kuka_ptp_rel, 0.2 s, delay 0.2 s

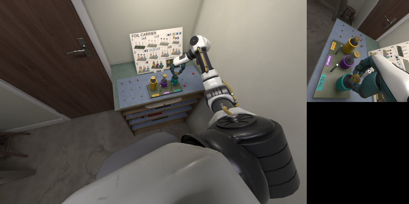R joints 32 41 77 72 -94 -61, 499 -422 137, 1 1 -100, 51 86 1, 18, tips 15 30 124, 24 63 126, 6 64 125, -10 41 57, -21 41 52. Torso joints 404. Base. Camera 59 -34 672, 47 -22 -86, -42 -91 0

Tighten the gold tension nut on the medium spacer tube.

PTP_REL {A1 -4.04, A2 1.72, A3 5.02, A4 -0.37, A5 5.56, A6 8.89}
GRIP(2.8)
